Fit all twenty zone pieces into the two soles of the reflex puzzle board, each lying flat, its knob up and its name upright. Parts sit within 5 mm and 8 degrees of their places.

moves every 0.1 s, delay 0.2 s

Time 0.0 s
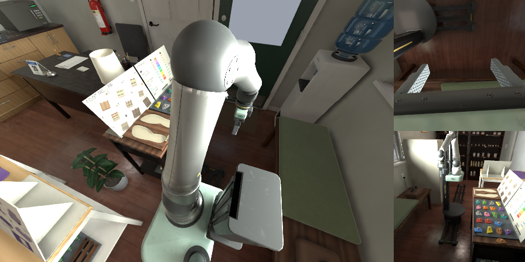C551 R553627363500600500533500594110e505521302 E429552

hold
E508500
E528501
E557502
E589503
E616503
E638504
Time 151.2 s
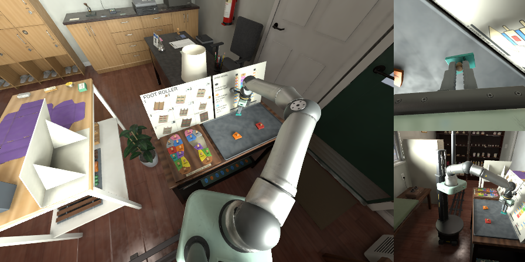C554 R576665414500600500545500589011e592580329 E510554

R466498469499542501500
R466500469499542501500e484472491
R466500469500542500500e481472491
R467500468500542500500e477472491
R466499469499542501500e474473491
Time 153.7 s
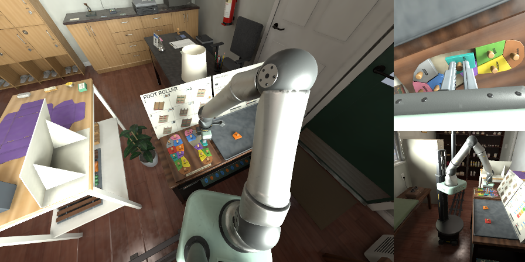C554 R513668356499600500517500401011e546536312 E510554

R501509500
R501507497
R502506495500501500500
R502504496
hold
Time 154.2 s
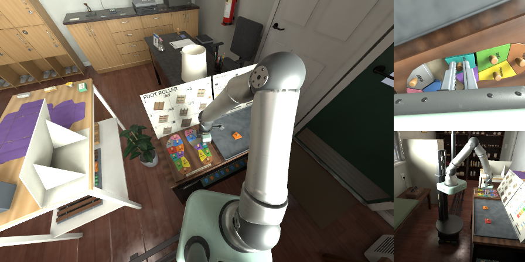C554 R513673355499600500517500401011e544539316 E510554

hold
R500500500499500500514
hold
hold
R500500500
R500496500
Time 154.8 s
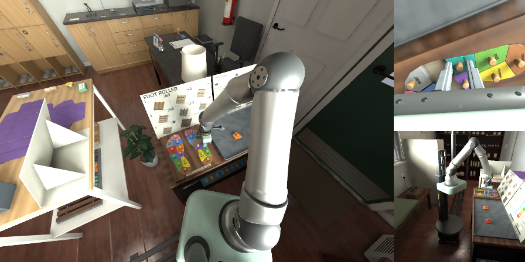C554 R514674355499600499516499401025e544539316 E510554

R500489500
R507481502
R519475506500501500500
R533478511500503500500e525490485
R546487515500504500500e529496491
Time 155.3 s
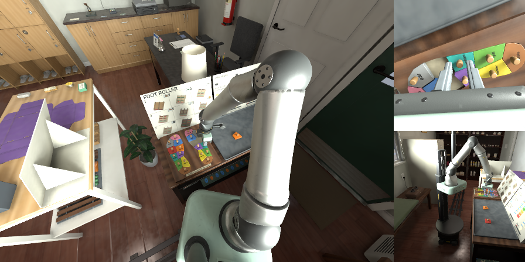C554 R515669355499600499516499401025e546537313 E510554

R555495518500504500500e529501496
R557499519500504500500e528504499
R557501518500505499500e528507500
R557502519500505499500
R554504518500504499500
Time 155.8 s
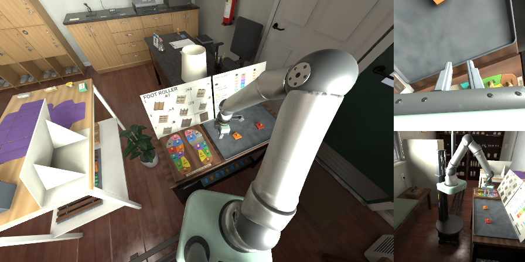C554 R540663363499600500510500400025e561535309 E510554

R547509515500503500500
R534512511501502500500
R519514506
R506512502500501499500
hold
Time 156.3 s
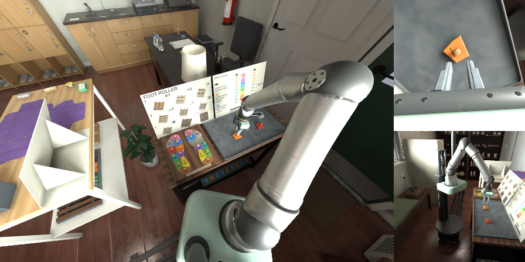C554 R567666372499600500503500400025e574541311 E510554

R500501500
hold
hold
R500506500
R500513500
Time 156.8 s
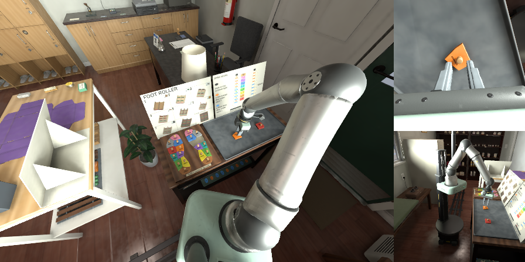C554 R568669372500600500502500400025e574543313 E510554

R500515500
R500512500
R500509499
R500505500500500500475
R500502500
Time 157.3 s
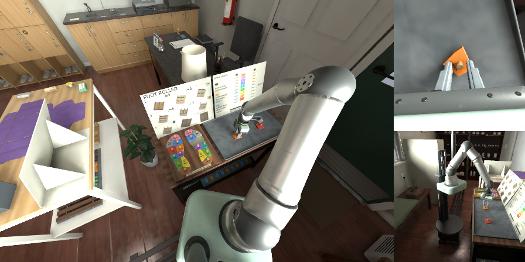C554 R569676372500600500502500400025e575546316 E510554

hold
R500501500
R500500500
R500493500
R499484500500499500500e503492490
R494473499500494500500
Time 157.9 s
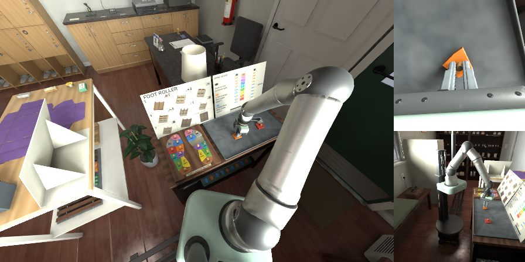C554 R569676372500600500502500400011e575547316 E510554

R489468497500487500500
R480474496500476500500
R474485495500466500500
R472494495500461500500
R472497494500460500500e503501500
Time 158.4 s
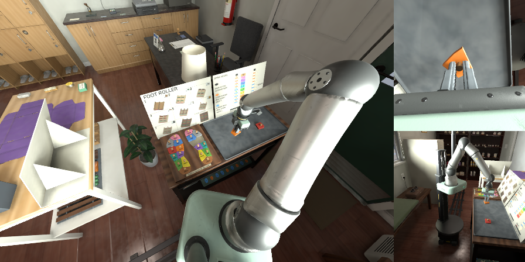C554 R562663371500600500530500405011e574540309 E510554

R471499494499460500500e505503502
R471499494499460500500
R471500494500460501500
R471500494500460501500
R471500495500461500500e502506507
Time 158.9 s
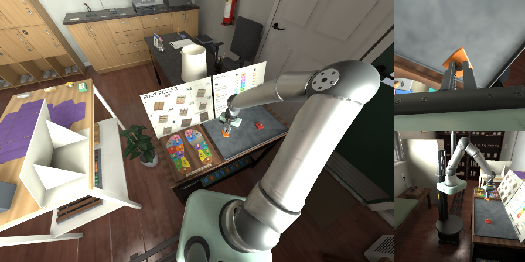C554 R546661368500600500588500453011e574540309 E510554

R471500495500461500500e502507508
R472501494500460500500e501508509
R471500494500460500500e500509509
R471500494500460500500e500510510
R471500494500460500500e499510512
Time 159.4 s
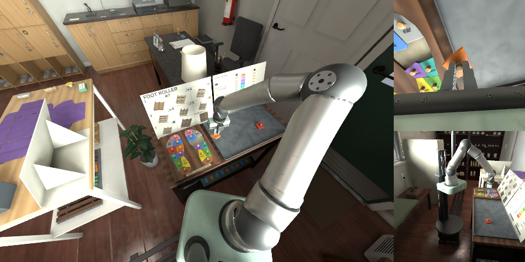C554 R530661365500600500596500528011e575543313 E510554

R471500494500461500500e498511513
R471500495500461500500e498512513
R472501495500460500500e497513514
R471501494500461500500e495514515
R469502493500464500500
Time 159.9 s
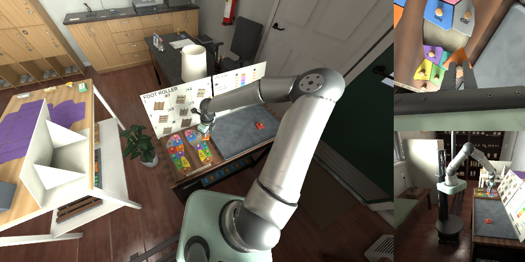C554 R514661362500600500549500587011e574549319 E510554

R468503493500468501500
R475506495500480501500
R484508497500493500500
R493505499
R498501500
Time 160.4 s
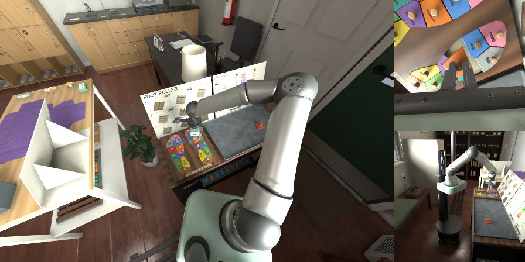C554 R498664358500600500497500600011e569556327 E510554

R500500500500500500500
R500500500
R500501500
R501506500
R501511500500500499500
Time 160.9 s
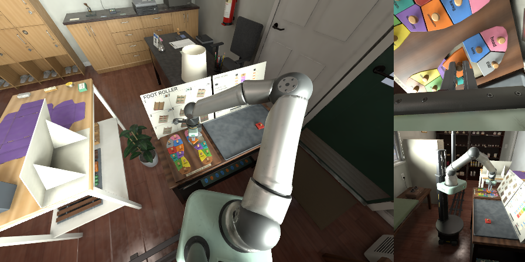C554 R497665358500600500497500600011e567557328 E510554

R501514500
R500514500
R500512500e499508505
R500509500e500507504
R499507500e499505504
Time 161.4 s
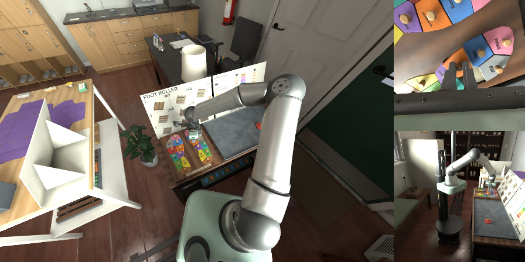C554 R498671358501600500497500600011e566559331 E510554

R498506500
R499504500
hold
hold
R500501500500500500514
hold
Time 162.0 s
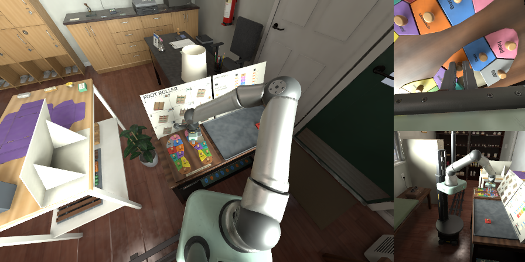C554 R497674358501600500497500600011e565562333 E510554

hold
hold
R500495500
R500487500
R508480503
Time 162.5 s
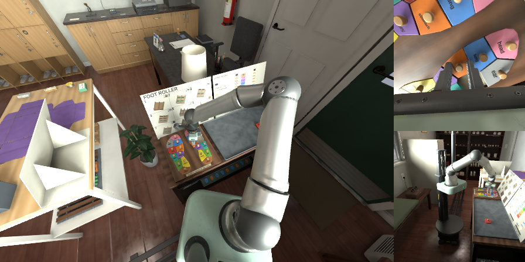C554 R497674358501600500497500600025e565562333 E510554

R523475507
R540478512e532489480
R552488516e539496480
R559496519e539500480
R562499519e537502480
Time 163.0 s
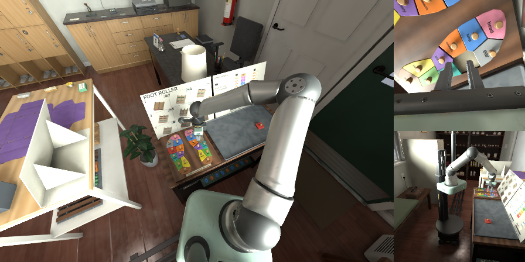C554 R507664361501600500497500600025e574556326 E510554

R562500518e535504481
R561501518e533506482
R561501519e530508483
R561500519500501500500e527510484
R561500518e525511485
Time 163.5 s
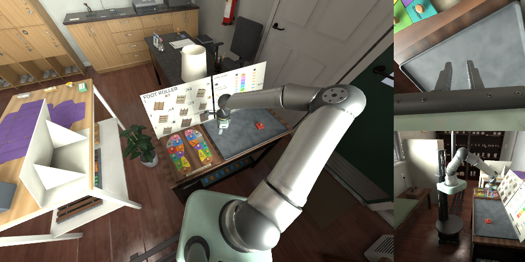C554 R541663371501600500497500600025e594558315 E510554

R560500518e523512487
R561500519e521514489
R561501519e518515491
R561501518e516516493
R561501518e514518496
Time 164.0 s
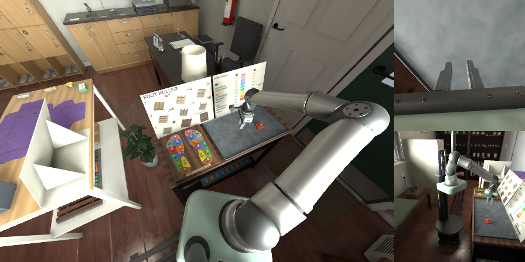C554 R575663381500600499497501600025e608565307 E510554

R558504517e512520500
R552508516501500500500e510522503
R539512512
R521515507
R507513503
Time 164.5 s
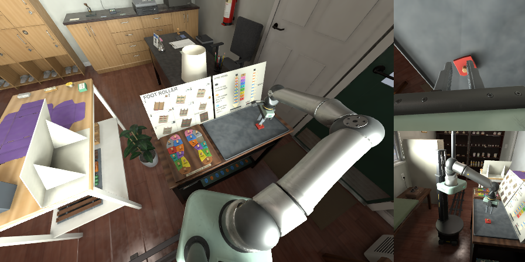C554 R607665391500600500497500600025e615576306 E510554

R501506501
R500501501
hold
hold
R500507501
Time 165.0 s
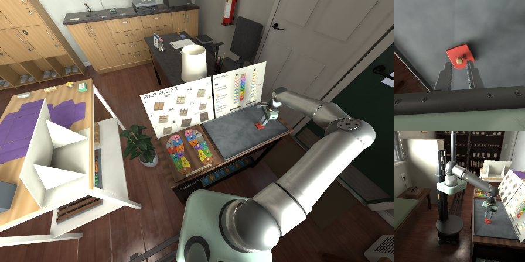C554 R613670393500600500497500600025e616580307 E510554

R500513501
R500515501
R500513500
R500509500
R500505500500501500475
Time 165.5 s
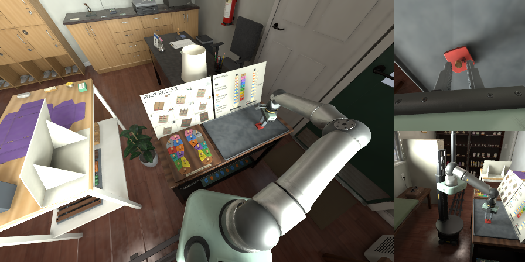C554 R613674393500600500497500600025e616583309 E510554

hold
R500501500
hold
R500499500
R500493500
R499484500
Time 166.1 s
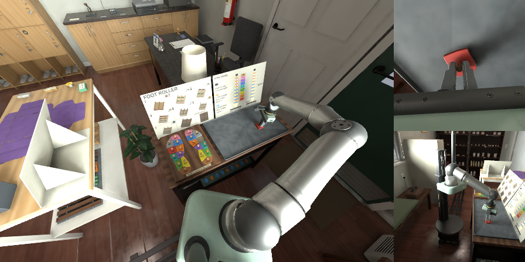C554 R613677393500600500498500600011e616584309 E510554

R493472498500503500500e498485494
R484465496500508500500e496478492
R471472492500521500500
R459484489500533501500
R455494488499538501500
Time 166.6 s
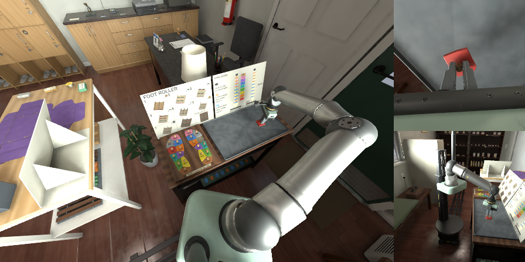C554 R610666392500600500504500600011e615577307 E510554

R455498488499540500500e481476504
R455500488500540500500
R456500487500540500500
R456500488500540501500
R456500489500541501500e473480506
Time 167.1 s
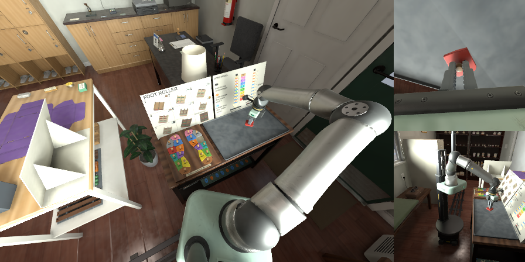C554 R585662386500600500568499573011e605562307 E510554

R456499488499541501500e471481507
R456499488499540500500e468481507
R456500488500540500500e466482506
R456500488500541500500e465484505
R456499488500541500500e465485505
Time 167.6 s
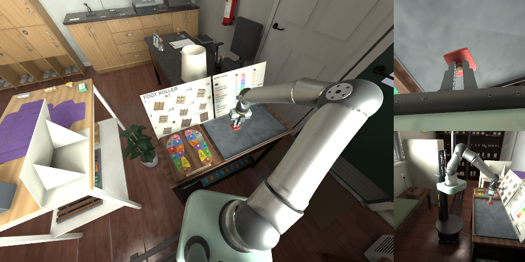C554 R561662379500600500600500504011e588550311 E510554

R456500488500540501500
R456500488500540501500
R456500488500540500500
R455499488500540500500
R456500488500539500500
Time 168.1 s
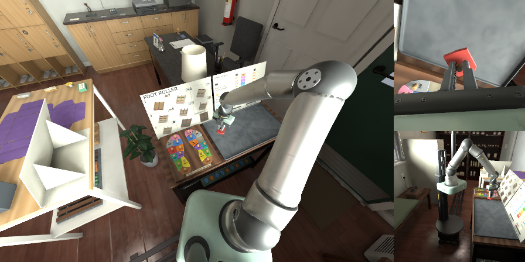C554 R536662373500600500574500433011e568542314 E510554

R456502488500533500500e468496502
R458503489500524500500e472499503
R470506492500513501500
R483508495500505501500
R493506498
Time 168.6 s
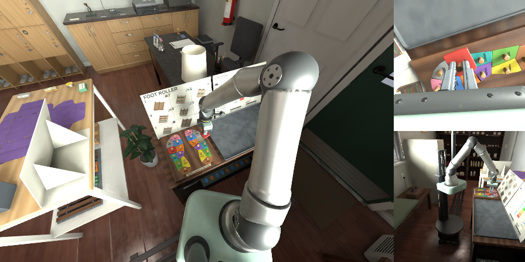C554 R512662366500600500518500402011e548538315 E510554

hold
hold
hold
hold
hold
hold
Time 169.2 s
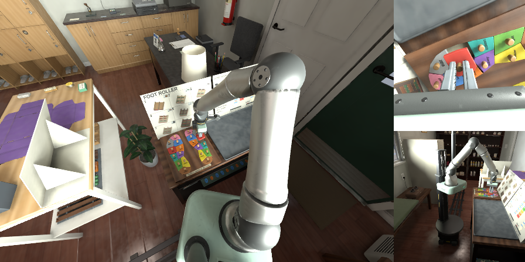C554 R507665365500600500514500401011e545539317 E510554

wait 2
R500505499500500501500
R500510499500500502500
R501513500
R501514500
R500512500
R500509500
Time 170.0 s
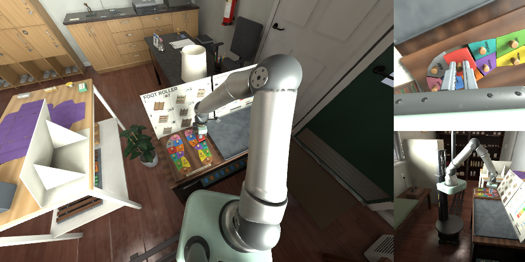C554 R508669365498600500514500401011e545541318 E510554

R500507500
R500507500
R500504500
hold
hold
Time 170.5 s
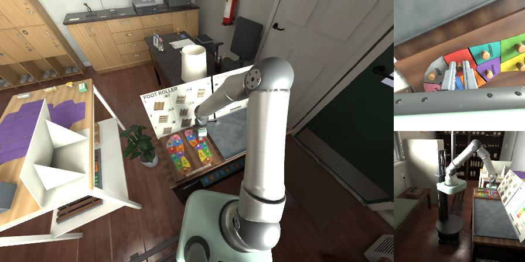C554 R508674365498600500514500401011e544544321 E510554

R500500500500500500514
hold
hold
hold
R500496500
R500489500
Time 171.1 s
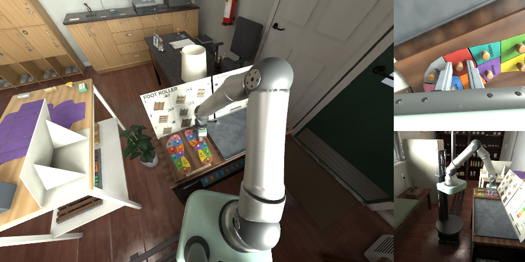C554 R508674365498600500514500401025e544544321 E510554

R503479500500498500500
R507469501500494500500
R519464503500488500540e524485480
R536466504500481500540
R549474506499476499540
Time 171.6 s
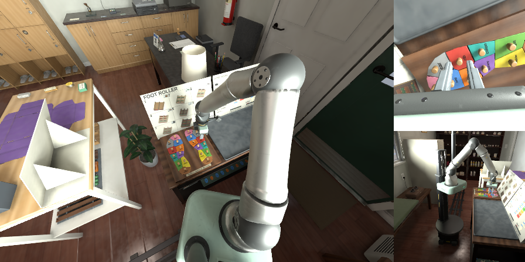C554 R509665365498600500518500402025e547539316 E510554

R553482506500475499540
R555487507500475499530
R556490506500475499500e534501487
R553492507500477500500
R548492506500480500500
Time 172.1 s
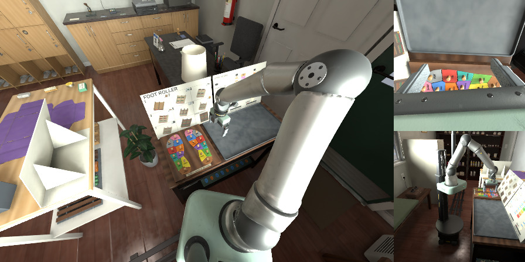C554 R535651368499600500558500418110e564534306 E510554

R537493504500486499500
R525496503500493499500
R514498502
hold
hold
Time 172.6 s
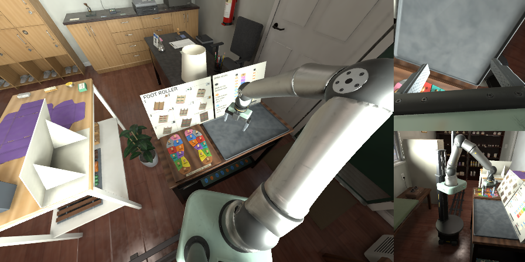C554 R558647371500600500580500440110e577535300 E510554

hold
hold
hold
R500500500500499500500
hold
hold
